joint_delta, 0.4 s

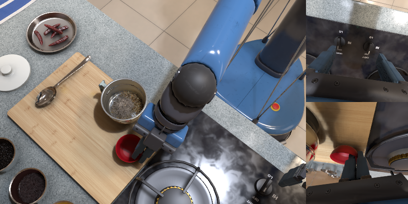R joints -13 55 37 -14 -63 2, 821 -96 957, 53 -9 -84, -18 96 -22, 7. L joints 0 49 66 0 -115 0, 683 215 1014, 0 0 -100, 0 100 0, 94. Torso joints 680. Camera 925 6 1580, -32 -24 -92, -65 76 3

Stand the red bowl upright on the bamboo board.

R501498492500509503493
